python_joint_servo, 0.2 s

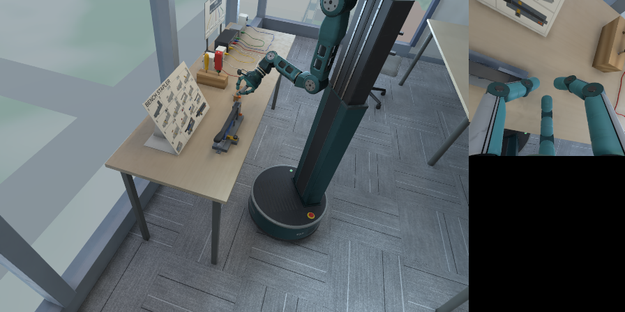R joints 58 -8 105 48 -86 55, 356 -237 155, 45 -35 -82, -58 -82 3, 26, tips 0 -21 152, 18 10 152, -18 11 152. Torso joints 838. Base. Camera 710 1037 1024, -19 -67 -72, -98 20 7
arm.servo_j([1.019, -0.140, 1.835, 0.841, -1.498, 0.955])
arm.gripper.move(0.026)
arm.move_thumb(0.000, -0.021, 0.152)
arm.move_index(0.018, 0.010, 0.152)
arm.move_middle(-0.018, 0.011, 0.152)
torso.move(0.838)
base.move(0.000, 0.000, 0.000)

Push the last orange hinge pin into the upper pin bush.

arm.servo_j([1.137, -0.079, 1.681, 0.879, -1.429, 0.973])
arm.gripper.move(0.027)
arm.move_thumb(0.000, -0.022, 0.152)
arm.move_index(0.019, 0.011, 0.152)
arm.move_middle(-0.019, 0.011, 0.152)
